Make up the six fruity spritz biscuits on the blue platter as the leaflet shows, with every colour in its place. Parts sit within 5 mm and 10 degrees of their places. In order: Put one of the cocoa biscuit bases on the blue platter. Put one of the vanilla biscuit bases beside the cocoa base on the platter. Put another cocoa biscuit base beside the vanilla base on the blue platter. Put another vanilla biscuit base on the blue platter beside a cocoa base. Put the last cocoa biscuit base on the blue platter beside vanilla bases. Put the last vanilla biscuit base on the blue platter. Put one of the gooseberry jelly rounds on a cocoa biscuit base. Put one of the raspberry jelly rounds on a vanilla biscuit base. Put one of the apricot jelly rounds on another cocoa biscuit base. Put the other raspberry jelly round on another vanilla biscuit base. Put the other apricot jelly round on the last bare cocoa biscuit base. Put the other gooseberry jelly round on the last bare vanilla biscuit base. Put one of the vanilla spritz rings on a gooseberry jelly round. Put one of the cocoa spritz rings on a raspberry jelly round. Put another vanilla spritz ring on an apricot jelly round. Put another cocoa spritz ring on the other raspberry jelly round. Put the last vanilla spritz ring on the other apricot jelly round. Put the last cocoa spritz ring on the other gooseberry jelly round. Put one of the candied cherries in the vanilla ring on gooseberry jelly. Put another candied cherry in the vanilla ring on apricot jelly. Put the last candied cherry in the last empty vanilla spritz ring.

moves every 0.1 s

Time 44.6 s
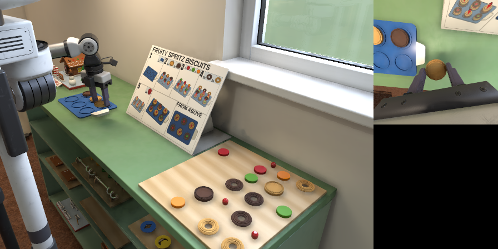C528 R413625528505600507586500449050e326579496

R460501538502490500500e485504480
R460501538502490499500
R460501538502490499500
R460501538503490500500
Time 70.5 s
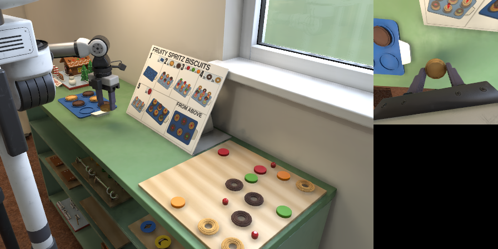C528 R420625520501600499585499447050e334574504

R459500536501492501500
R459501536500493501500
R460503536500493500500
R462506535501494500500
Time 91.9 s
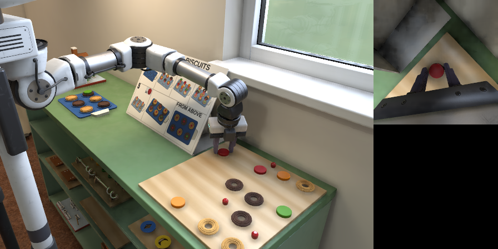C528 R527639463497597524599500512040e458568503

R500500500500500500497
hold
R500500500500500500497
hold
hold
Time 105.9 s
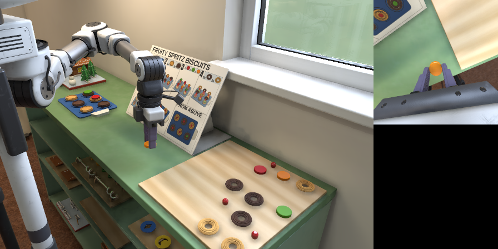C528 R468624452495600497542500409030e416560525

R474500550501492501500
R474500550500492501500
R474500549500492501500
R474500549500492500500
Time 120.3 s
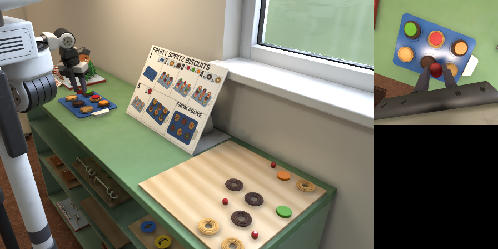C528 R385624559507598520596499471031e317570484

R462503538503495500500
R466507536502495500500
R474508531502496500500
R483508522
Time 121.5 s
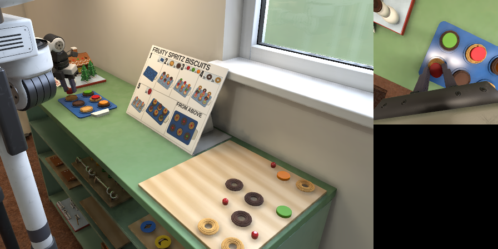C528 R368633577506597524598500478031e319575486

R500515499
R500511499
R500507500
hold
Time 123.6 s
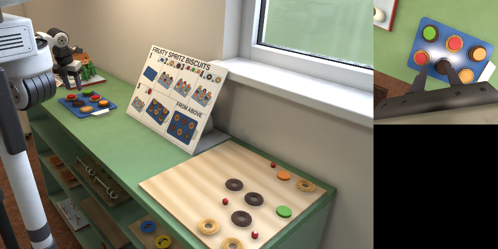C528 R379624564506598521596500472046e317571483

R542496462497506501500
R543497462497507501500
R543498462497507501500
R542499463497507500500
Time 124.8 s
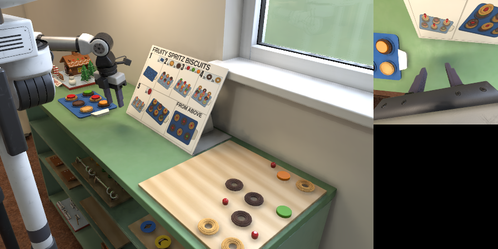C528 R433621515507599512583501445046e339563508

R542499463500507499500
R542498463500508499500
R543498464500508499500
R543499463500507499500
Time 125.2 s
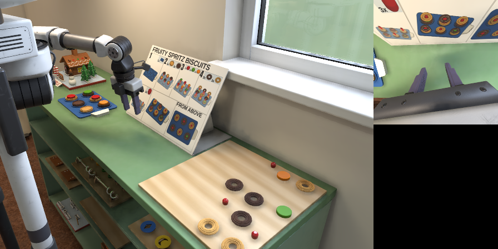C528 R451621499509599512577501436046e361560520

R543499463500507499500
R543498464501508499500e565497515
R543498464501508498500
R544499464501508498500
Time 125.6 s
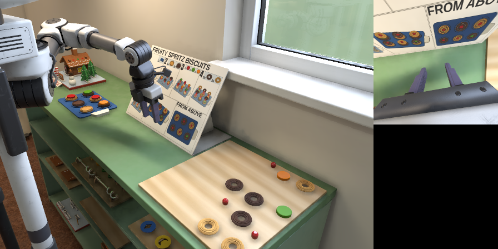C528 R470620483512599512569501428046e389558527

R544499465501508498500
R544499465501508498500
R544499465501508497500
R545499465502508497500
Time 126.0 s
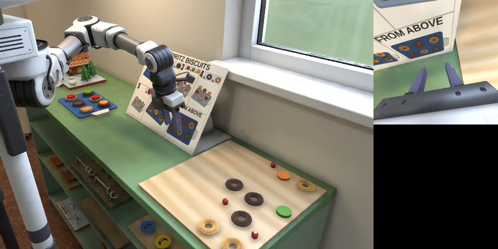C528 R489620467516598512560500420046e416556524

R546500466502509497500
R546500468502509496500
R546500469502510496500e547504478
R547501469502510496500e544506477
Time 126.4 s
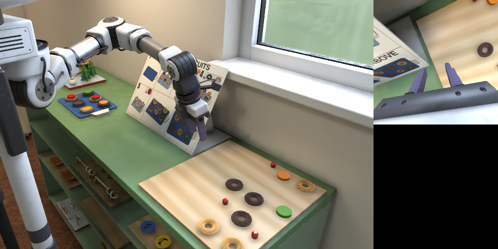C528 R508620453522597513549501413046e439556515

R549502470502510496500e541507476
R549502471502510495500
R550503473502511494500
R551504474502512494500
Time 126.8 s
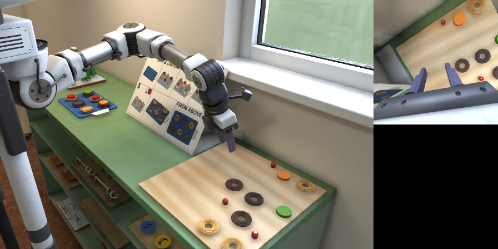C528 R529621440530595512535501406046e456558503

R552505476501512494500
R553507479501511494500
R553509483501511494500
R551511489501510494500
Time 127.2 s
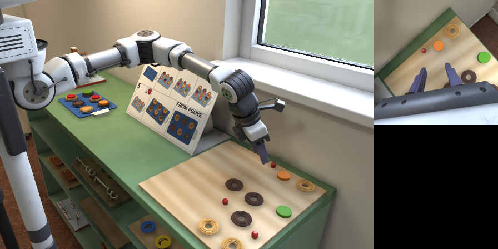C528 R552624430538592507519500402046e468562491

R547512496501508495500
R535511502
R522508505500502498500
R510504505
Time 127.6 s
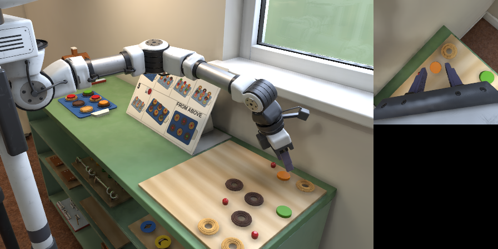C528 R567628429543590505511500401046e473567483

hold
hold
hold
R500510502
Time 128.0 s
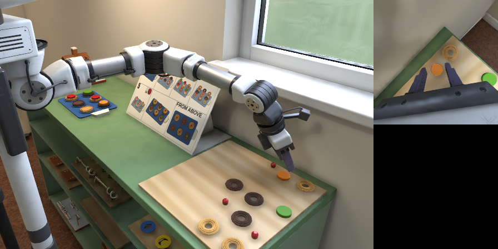C528 R568629429544590505511500401046e473567483

R501520502
R501522502
R500518501
R500512500
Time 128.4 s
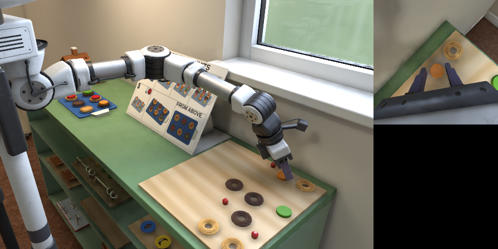C528 R568637430544590505511500401046e474571483

R500507500
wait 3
R500500500500500500497
hold
hold
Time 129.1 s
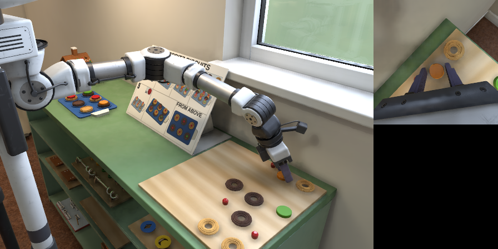C528 R568639430544590505511500401046e474572483

hold
R500500500500500500497
hold
R500500500500500500497
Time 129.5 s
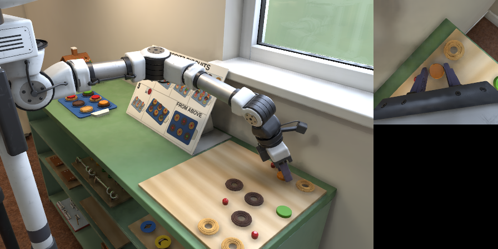C528 R568639430544590505511500401041e474572483

hold
R500500500500500500497
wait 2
R500500500500500500497
hold
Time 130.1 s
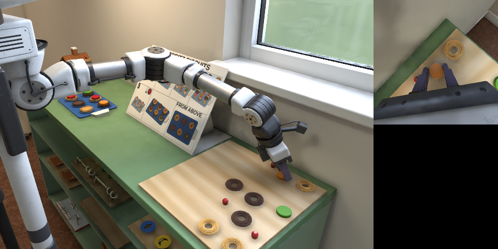C528 R568639430544590505511500401034e474572483

hold
R499495499500500500497
R497487497
R489478494500498501500
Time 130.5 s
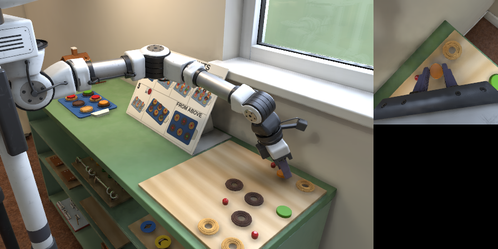C528 R567635429543590505511500401032e473571483

R477471492500495502500e495484506
R464472495499493503497e490482513
R453479506499490505500e484484521
R447485515499488506500
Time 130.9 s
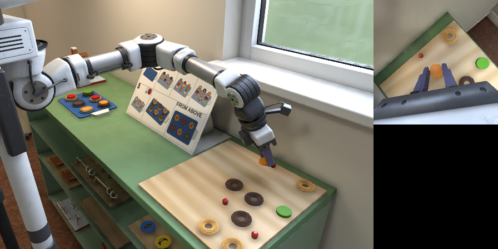C528 R550624429538592509523500403031e469563489

R446490521498487507500
R447493525498487507500
R448495528498487506500
R449497530498488505500
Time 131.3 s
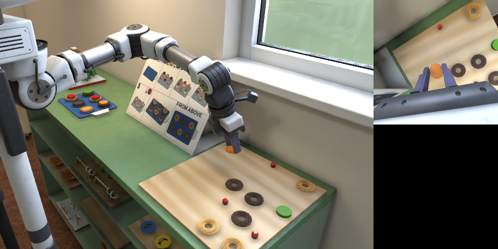C528 R528621440528595512541500409031e458559502

R450498531497488505500
R450499532497488505500e460499529
R450499533498489505500e458501527
R451500534498489504500
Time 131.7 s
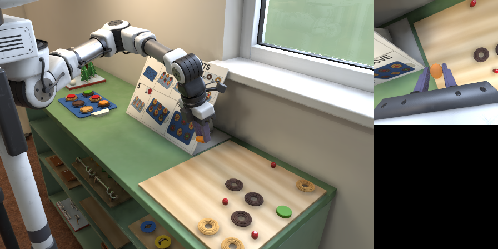C528 R507621454520597513555500417031e441557514

R453500534498489503500
R453500535498489503500
R454501536498490503500
R455501536498490503500
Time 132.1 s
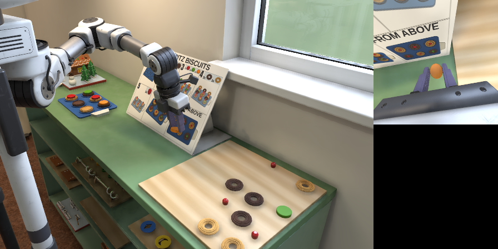C528 R487621469515598513567500426031e418557524

R455501537498490503500
R455501538499491502500
R456502538499491501500e434505500
R456502537499491501500e434508495
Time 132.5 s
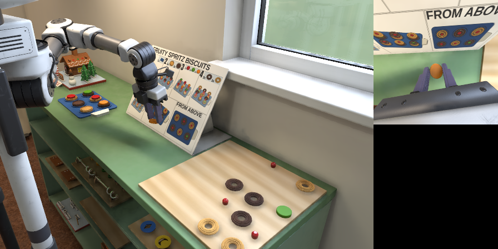C528 R468621486512598513577499436031e390558527

R456502537500491501500
R457502538500492501500
R457501538500492500500
R457501538501491500500
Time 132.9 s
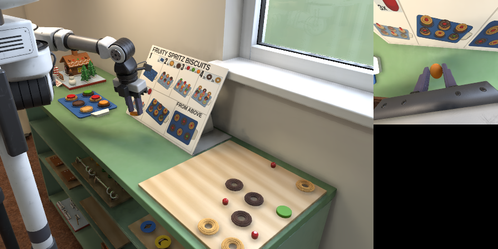C528 R450622502510599514584499446031e361561521

R456502538502492500500
R456502538502492500500
R456501537503492499500e453509466
R456501537504492499500
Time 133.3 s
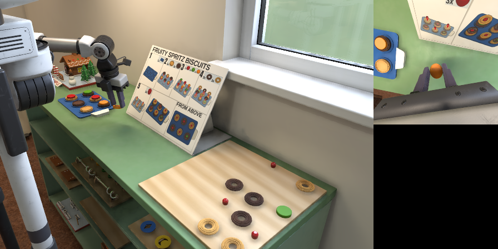C528 R431622518510598518590499456031e338563507

R456501537504492499500
R456501537504492499500
R456500538505492498500
R456500537506492498500
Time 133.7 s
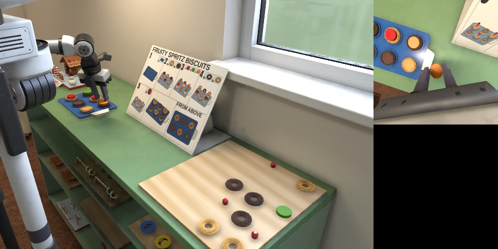C528 R412623535510596526595499467031e323566492

R456499537507492499500e478509469
R455500538508492499500
R456501538508492498500
R457503536507493499500
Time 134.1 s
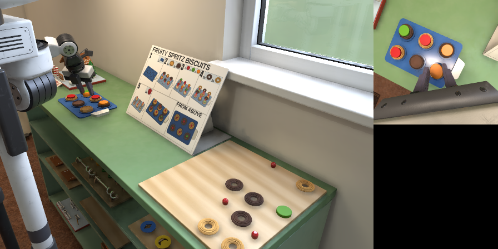C528 R394623551509593537598500479031e315570480

R459506534507494499500
R466508529505495499500
R477508520503497500500
R489505511
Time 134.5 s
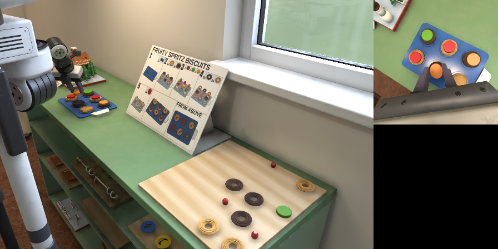C528 R381626562507590543599500484031e313573474

R496502504
hold
hold
hold
R501510498
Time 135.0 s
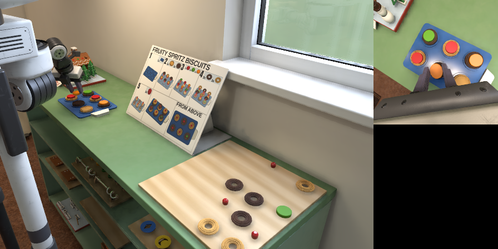C528 R381626563507590543599500484031e313573474

R501520496e499516497
R501522497e499517497
R501517498e499509498
R500511499
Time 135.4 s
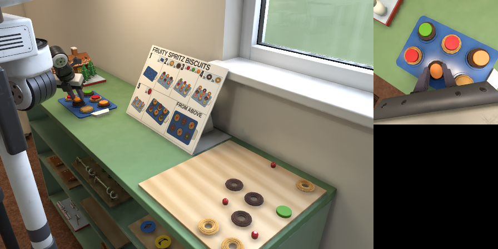C528 R381635561507590543599500484031e312579474

R500506500
R500503500
hold
hold
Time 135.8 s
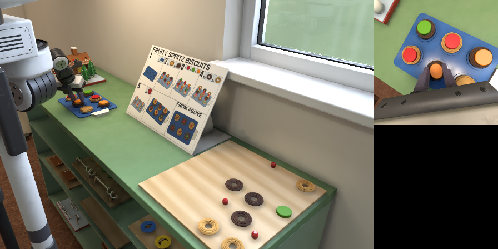C528 R381636561507590543599500484031e312579474

R500500500500500500515
hold
hold
hold
R500498500
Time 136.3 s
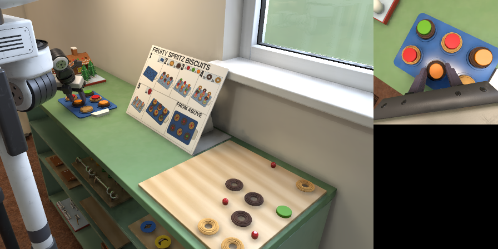C528 R381636561507590543599500484046e312579474

R501490500
R503482500
R513476495498502500500
R524474488497504500500
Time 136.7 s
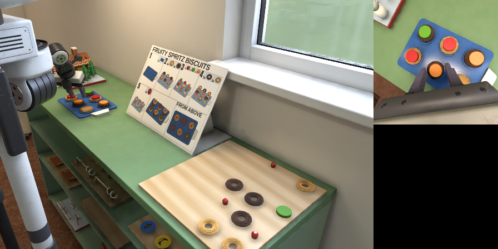C528 R383629561507590542599500483046e313575475

R536480478496506501500
R542489469495507501500e509491518
R545495465494508501500e511494521
R545497463494508501500e514494524
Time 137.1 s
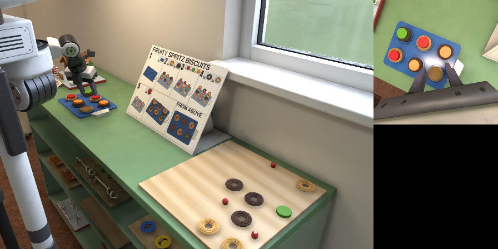C528 R400623548510593535596500473046e317570482

R545498463494508502500
R544499462494508502500
R544500462495508502500
R544500462495509501500
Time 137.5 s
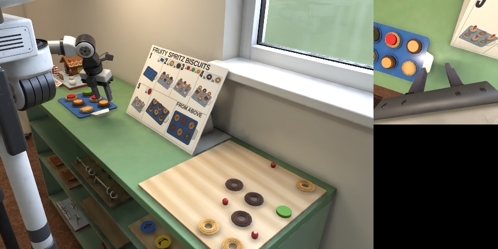C528 R419623532510596527593501462046e326566495

R544500461495509501500
R543500461496508501500e537498535
R543500462496508502500
R543500462496508502500
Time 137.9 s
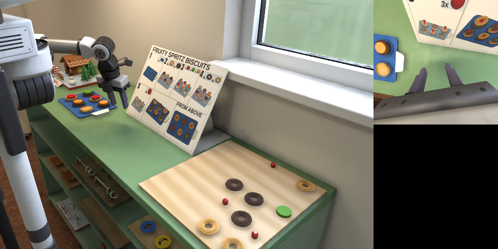C528 R437623515511598519587500451046e342564510

R542500461497508502500
R542500460497508501500
R542500460497509501500
R542501461497509501500
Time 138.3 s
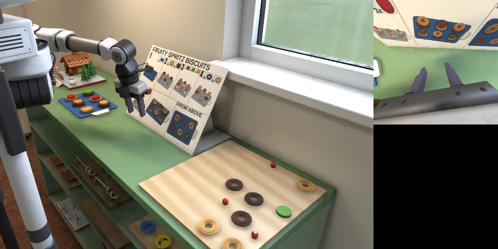C528 R455623498510599514580500440046e366561523

R542501461497508502500
R542500461497508502500
R541500460498508501500e566501506
R541500460498508501500e565503501
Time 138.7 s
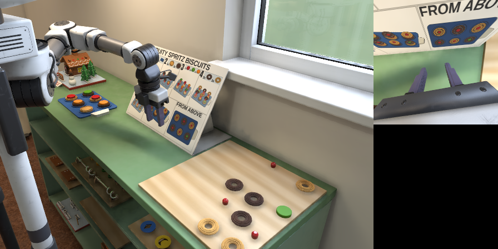C528 R473623480508599509572501431046e395560527

R541500460498508501500
R541500460498508501500
R541500460498508501500
R541500460498509501500
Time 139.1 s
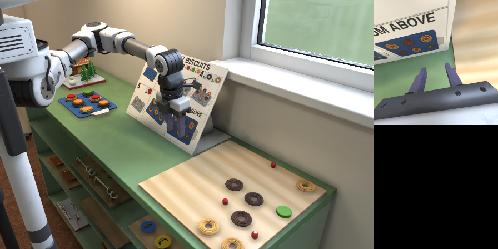C528 R491623463506600506564500423046e423560523

R540500459499509501500
R540500459499508501500
R541500460499508501500
R541500461499508501500
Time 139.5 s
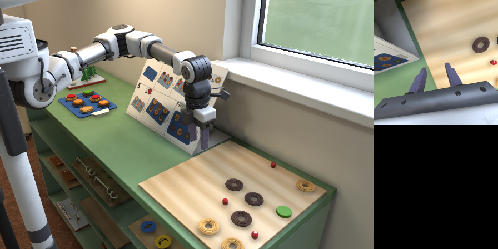C528 R508623445504600503553501416046e447561511

R540501460499508501500
R540501460499509501500
R540501460499509500500
R540501460499508500500
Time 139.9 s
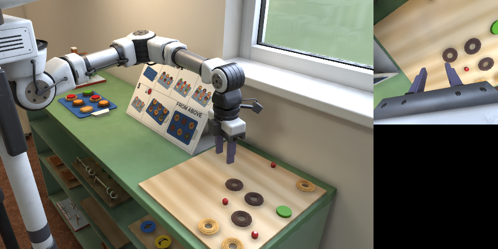C528 R525623428503600502542500409046e465562495

R539502460499509501500
R539503460499509501500
R540504460500509500500
R539505460500509500500
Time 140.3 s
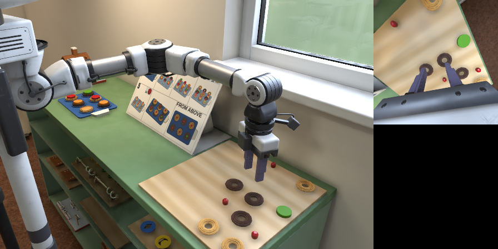C528 R542625410501600500530500405046e478565473

R537508461500508500500
R533510465500506500500
R524510474
R515508485500501499500
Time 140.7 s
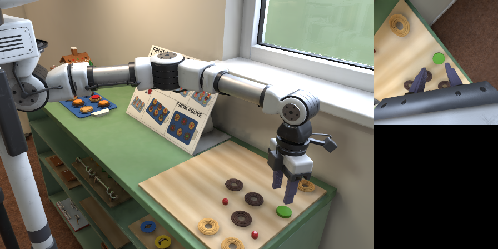C528 R555628394499600500521500402046e485568450

R507505494
hold
hold
hold
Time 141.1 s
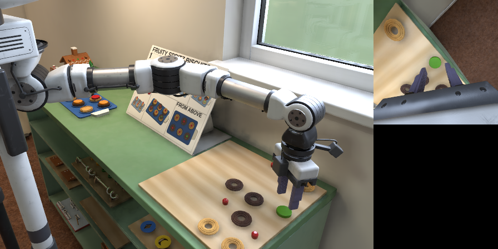C528 R557630393500600500521500402046e485569447

hold
hold
R501500501
hold
hold
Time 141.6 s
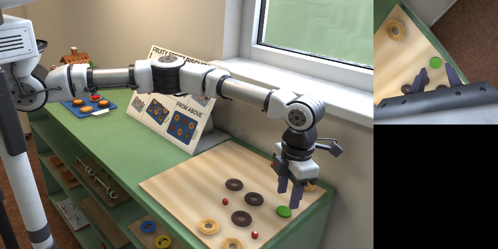C528 R557630393500600500521500402046e485569448

hold
R499511501500501500500
R499521501
R499522501
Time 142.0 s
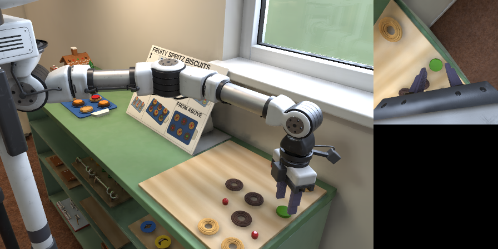C528 R557635393500600500520500402046e485571448

R499517501499500500500
R500511500
R500507500
hold
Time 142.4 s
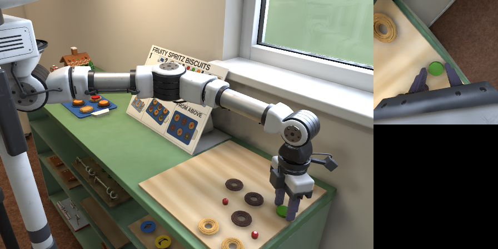C528 R556640394500600499520499402046e485574448

hold
R500500500
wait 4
R500500499
hold
hold
hold
R500500500500500500497
hold
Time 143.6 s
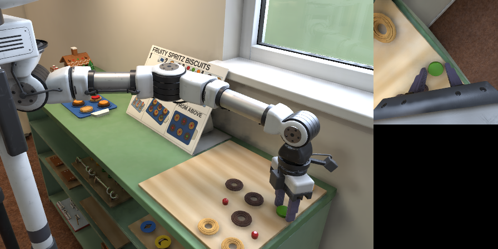C528 R556640393500600499520499402046e485574448

hold
hold
R500500500500500500497
hold
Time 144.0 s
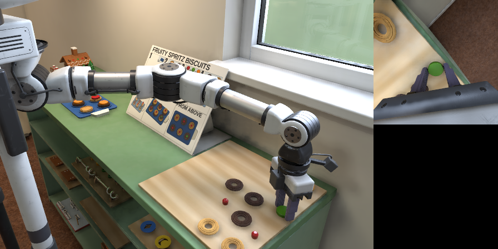C528 R556640393500600499520499402040e485574448

R500500500500500500497
hold
R500500500500500500497
hold
R499496500
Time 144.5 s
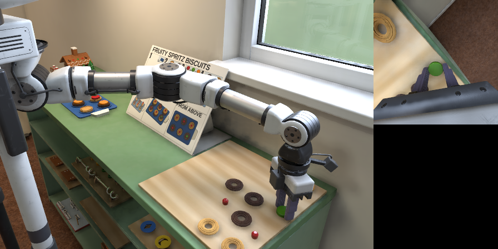C528 R556640393500600499520499402035e485574448

R499487501501500501497
R495478505501499501500
R488472511500498500500
R478474521500496500500
